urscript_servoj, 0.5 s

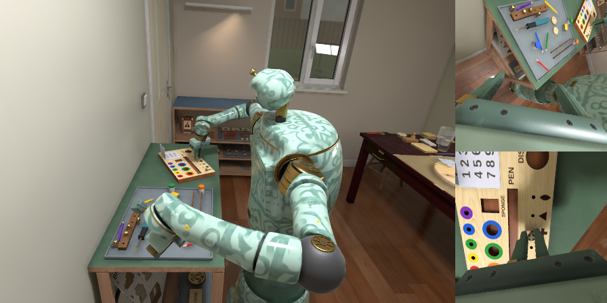R joints 109 98 -116 114 -134 85 -133, 359 -531 59, 12 -16 -98, -77 -63 1, 14. L joints 117 80 -104 111 152 -86 9, 424 297 220, 2 -60 -80, -68 -59 43, 105. Torso joints 297. Base. Camera 367 873 735, -11 -90 -41, -99 10 6
servoj([1.8960, 1.7112, -2.0313, 1.9907, -2.3417, 1.4871, -2.3281]) # right
rq_move(222) # right
servoj([2.0389, 1.3901, -1.8236, 1.9297, 2.6443, -1.5056, 0.1494]) # left
rq_move(11) # left
set_torso([0.297])
set_base([0.000, 0.000, 0.0000])

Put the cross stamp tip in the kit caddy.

servoj([1.8887, 1.7028, -2.0415, 1.9818, -2.3375, 1.4653, -2.3152]) # right
rq_move(227) # right
servoj([2.0386, 1.3886, -1.8238, 1.9287, 2.6441, -1.5050, 0.1495]) # left
set_base([0.000, 0.000, -0.0001])
